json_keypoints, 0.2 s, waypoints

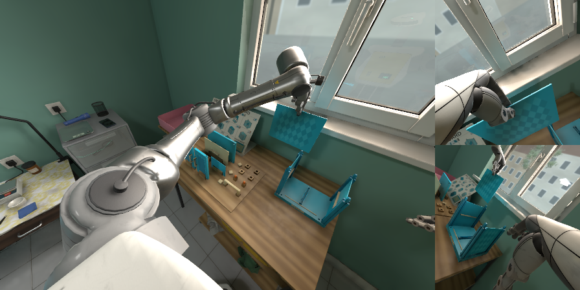R 561 -265 262, 34 24 -91, 74 52 42, 104, tips 9 -10 133, 25 112 135, 6 113 135, -11 113 131. L 770 171 418, 9 -14 -99, -99 3 -10, 0, tips 17 -43 134, 18 -56 135, 7 -48 68, -12 -47 60. Base. Head 42 39. Camera 120 56 701, 58 51 -64, 66 -75 0
{"right": {"points": [519.9, -294.6, 370.5, 515.2, -297.5, 235.6, 607.1, -233.2, 287.8], "thumb": [8.7, -10.1, 133.0], "index": [24.9, 112.4, 134.9], "middle": [6.5, 112.8, 135.3], "ring": [-11.4, 113.2, 131.3]}, "left": {"points": [759.2, 188.3, 536.1, 760.5, 171.2, 416.9, 780.4, 170.7, 418.9], "thumb": [17.2, -42.6, 133.9], "index": [17.9, -55.7, 135.4], "middle": [7.0, -48.4, 68.1], "ring": [-11.5, -46.7, 60.3]}, "base": [0.0, 0.0, 0.000], "head": [0.727, 0.687]}

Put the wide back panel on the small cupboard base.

{"right": {"points": [519.7, -294.3, 370.7, 515.0, -297.1, 235.8, 606.9, -232.8, 288.0], "thumb": [8.8, -9.9, 133.1], "index": [24.9, 112.2, 134.9], "middle": [6.5, 112.7, 135.4], "ring": [-11.4, 113.0, 131.4]}, "left": {"points": [773.5, 81.6, 546.0, 775.4, 64.1, 426.9, 795.3, 63.6, 428.9], "thumb": [20.0, -64.2, 125.2], "index": [22.4, -34.3, 125.7], "middle": [6.9, -48.4, 68.0], "ring": [-11.6, -46.8, 60.3]}, "base": [0.0, -0.3, 0.000]}
